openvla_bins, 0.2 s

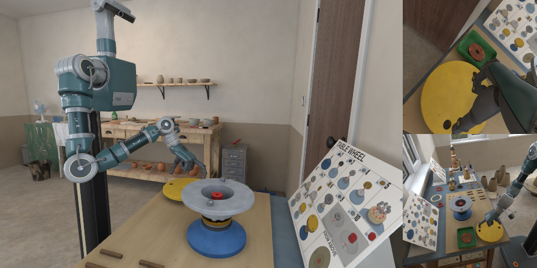R -68 173 847, -10 98 19, 96 15 -22, 87, tips 15 -16 122, 21 42 64, 3 130 108, -9 38 59, -21 36 55. Base. Camera 400, 1 -99 -17

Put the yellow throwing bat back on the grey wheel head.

128 133 128 128 129 128 232 128 128 128 128 128 128 128 128 128 128 128 128 128 128 128 128 128 128
